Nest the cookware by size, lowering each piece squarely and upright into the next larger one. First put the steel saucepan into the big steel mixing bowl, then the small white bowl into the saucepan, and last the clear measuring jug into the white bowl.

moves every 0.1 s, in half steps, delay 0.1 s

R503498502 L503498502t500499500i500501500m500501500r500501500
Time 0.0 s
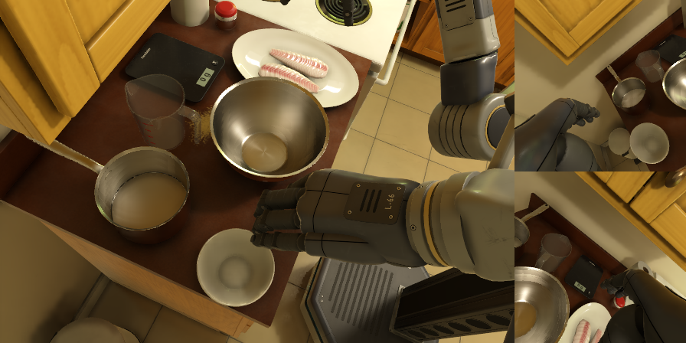C562 R537612388500600500408500540096t515488623i521606624m504606625r487607622l472604602e588606325 L526593281500600500592500460096t515512623i521394624m504394625r487393622l472396602e554599218

R508500506 L501504506501500503500t500496501i500502501l500501500e504502493
R514500512 L496514509499500504500t500487503i500508502m500506500r500504500l500503502e513498485
R523500523 L485532519500502507500t500495501i500504501m500501500r500505500l500503502e523498472
R533498537 L473550530501504513500t500490502i500506502m500502501r500507500l500505503e531494468
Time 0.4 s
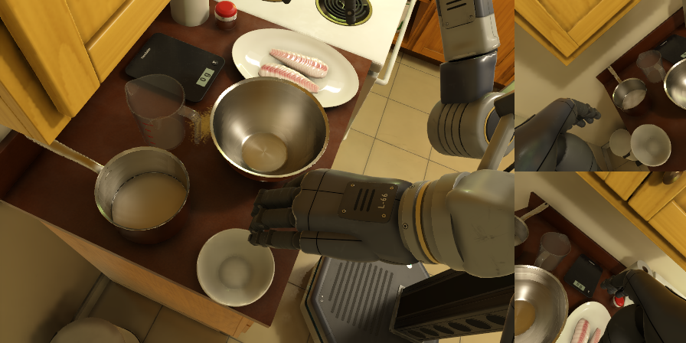C562 R539612390500600500408500540096t515488623i521606624m504606625r487607622l472604602e588606326 L524596282498600500592502460091t515504625i521400626m504398625r488396622l472397603e555599216

R541498547 L464564536500502517500t500500499i500502499m500504500r500503500l500501500e521510476
R545500552 L459574543501502520500t500499499i500504499r500505500l500504502e502536494
R545500552 L457580546501504520500i500507499m500511500r500505500l500505502e489554505
R541500550 L454580546500504522500t500497500i500504500m500505500r500506500l500506502
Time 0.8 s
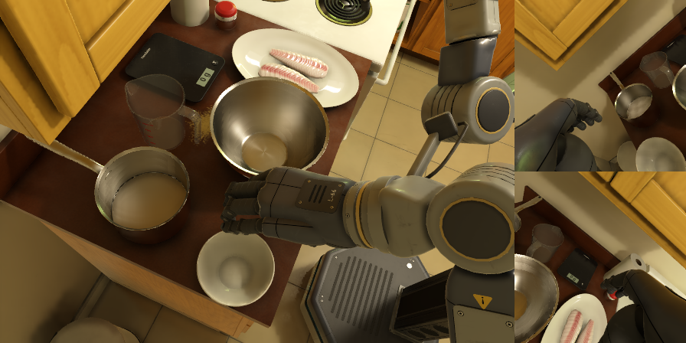C562 R547612400500600500408500540096t515488623i521606624m504606625r487607622l472604602e586604331 L515611290486599500590513458083t515501625i521405625m504402625r488403622l472403606e559601212

R533498537 L455578545500504522500t500495500i500505500m500511500r500505500l500508503
R525498524 L458580544500504522500t500495500i500505500m500505500r500506500l500506502e491556513
R515498513 L457580543502504523500t500489500i500511500m500511500r500512500l500508501e493556517
L455580545502504523500t500489500i500505500m500506500r500511500e493560522
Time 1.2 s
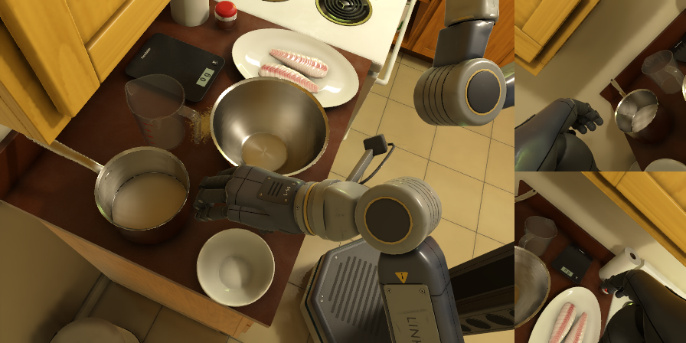C562 R553612407500600500408500540096t515488623i521606624m504606625r487607622l472604602e584603336 L504629300471596501585526455069t515496625i521413626m504412626r488411622l472412609e557613215

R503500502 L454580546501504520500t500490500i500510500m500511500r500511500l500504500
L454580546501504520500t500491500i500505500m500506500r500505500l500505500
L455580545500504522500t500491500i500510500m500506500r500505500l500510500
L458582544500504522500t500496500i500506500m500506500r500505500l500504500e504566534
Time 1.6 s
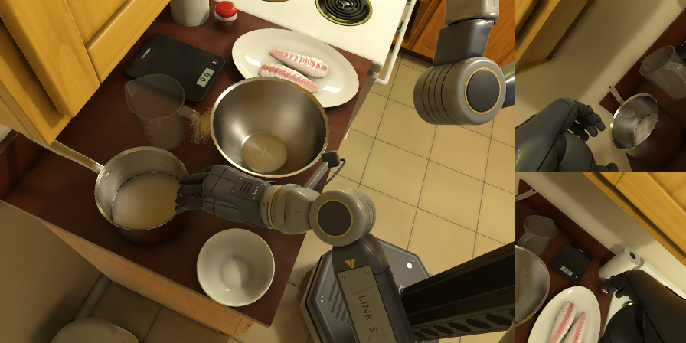C562 R553612407500600500408500540096t515488623i521606624m504606625r487607622l472604602e583602337 L493646309457590502579539453045t515483625i521423626m504423626r488423622l472420610e556626220

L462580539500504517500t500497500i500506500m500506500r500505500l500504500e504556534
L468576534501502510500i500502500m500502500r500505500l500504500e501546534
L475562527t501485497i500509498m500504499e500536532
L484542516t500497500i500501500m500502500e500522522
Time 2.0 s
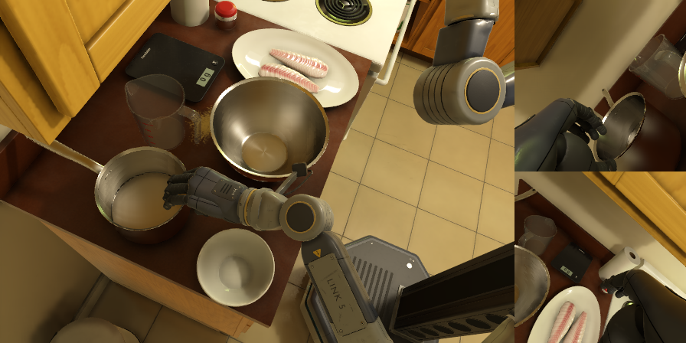C562 R554612407500600500408500540096t515488623i521606624m504606625r487607622l472604602e583603337 L484663317449586503574546451034t515478625i521430626m504429626r488429622l472427609e556638227

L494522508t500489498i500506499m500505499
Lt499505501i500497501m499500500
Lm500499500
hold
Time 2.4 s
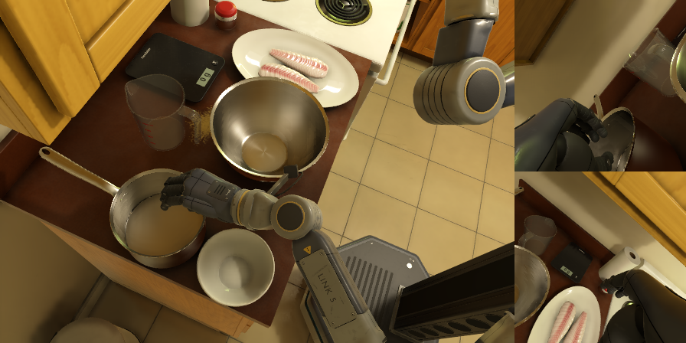C562 R553612407500600500408500540096t515488623i521606624m504606625r487607622l472604602e583602337 L482668319448586503574547451024t515472624i521433625m504432625r488430622l472428609e556641230

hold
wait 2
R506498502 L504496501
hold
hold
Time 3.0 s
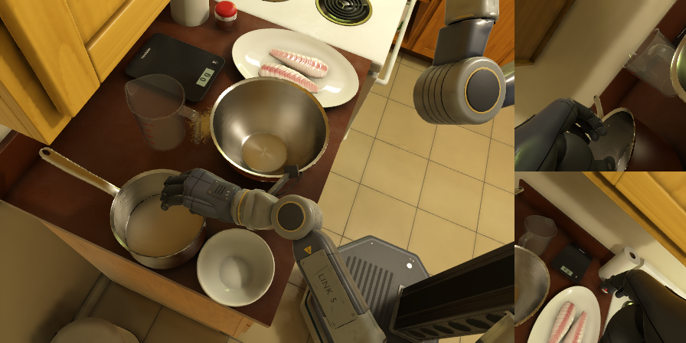C562 R554612407500600500408500540096t515488623i521606624m504606625r487607622l472604602e583602337 L482668319448586504574547451030t515476624i521431626m504431625r488430622l472428609e556641230

hold
L506498502499496502500
L512496501499490502500
L518496502500482500500
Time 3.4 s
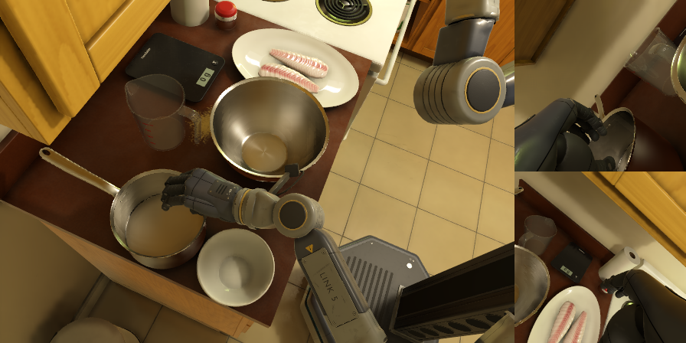C562 R554612407500600500408500540096t515488623i521606624m504606625r487607622l472604602e583602337 L483667319448585502575547453030t515476624i521431626m504431625r488430622l472428609e556641230

L523494501500476500500
L529494500500470500500
L530494498500466500500
L529494500499464502500e485510550
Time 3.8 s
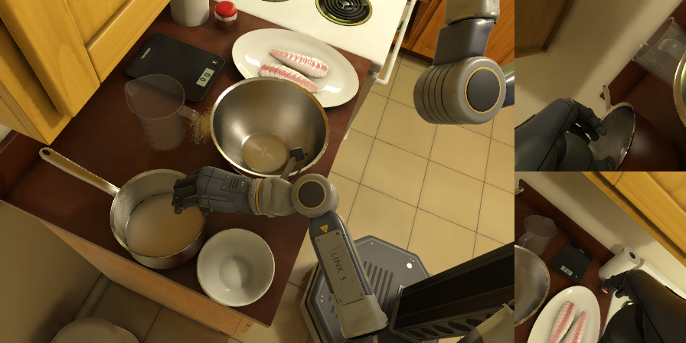C562 R554612407500600500408500540096t515488623i521606624m504606625r487607622l472604602e583602337 L488666318449585492583547469030t515476624i521431626m504431625r488430622l472428609e556646236

L529496500499466502500e484506552
L524510500499472502500e493510543
L516528498500480500500t500499500i500501500r500501500l501501500e500514532
L506544499500490500500m500501500e508516517
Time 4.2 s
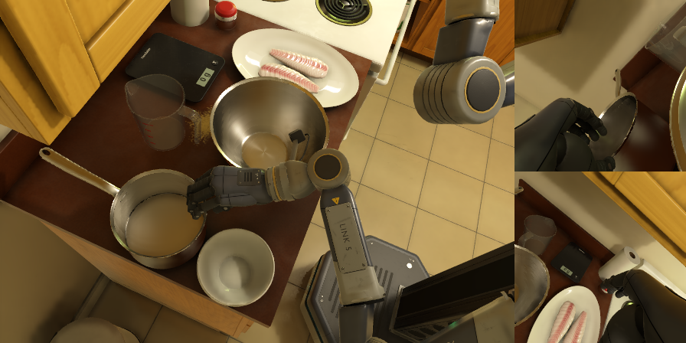C562 R554612408500600500408500540096t515488623i521606624m504606625r487607622l472604602e583602337 L493668318451585480587548489030t515476624i521431626m504431625r488430622l472428609e554648246

L500552500t500495500i500505500m500504500r500504500l500504500e510516507
L499546502t501493499i500504499m500501500r500504500l500504500
L498530499t502477493i500513496m500506498
L500514500t500495499i500504499m500502500r500501500
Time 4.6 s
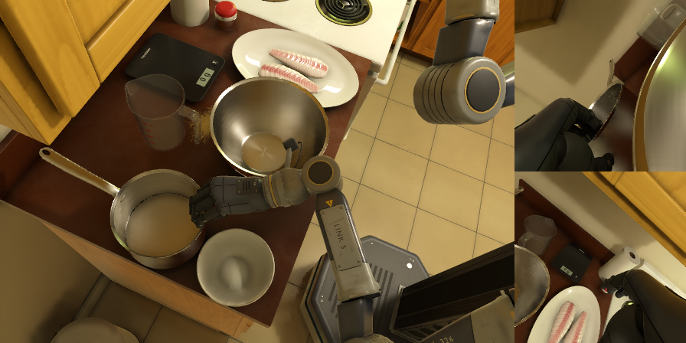C562 R554612407500600500408500540096t515488623i521606624m504606625r487607622l472604602e583602337 L492678318452585479587548491020t515469624i521436625m504433625r488434622l472432610e556652248

Lt501487496i500509498m500505499r500503499l500504500
Lt499512503i500496501m500499501r500501500l500501500
Lt499506503m500502501r500504500
Lt499510503m500503501r500504500
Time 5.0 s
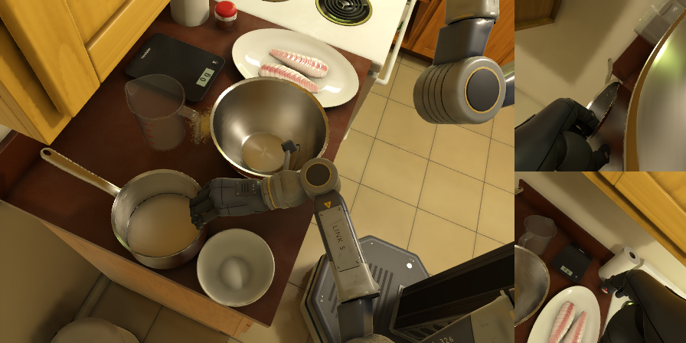C562 R554612408500600500408500540096t515488623i521606624m504606625r487607622l472604602e583602337 L492679317452585479587548491011t516463622i521439624m504437625r488436621l472433610e556652248

Lm500505500r500505500
Li500499501m500505500r500499500
Li500499500m500505500
Li500499500m500505500
